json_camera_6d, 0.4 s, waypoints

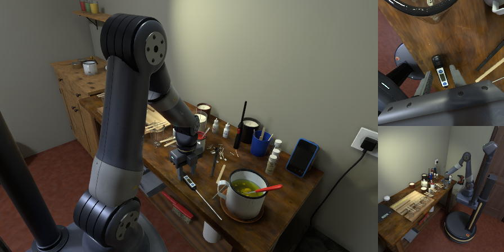R -9 181 804, -1 85 53, 82 -30 49, 45. Base. Camera 618, 4 -84 -54
{"arm": {"position": [-0.009, 0.181, 0.804], "rotation": [-0.570, -0.441, 0.693, 0.821, -0.298, 0.486], "gripper": 0.045}, "base": [0.000, 0.000, 0.000]}

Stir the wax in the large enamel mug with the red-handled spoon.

{"arm": {"position": [0.024, 0.109, 0.752], "rotation": [-0.573, -0.444, 0.689, 0.819, -0.299, 0.490], "gripper": 0.045}, "base": [0.000, 0.000, 0.000]}
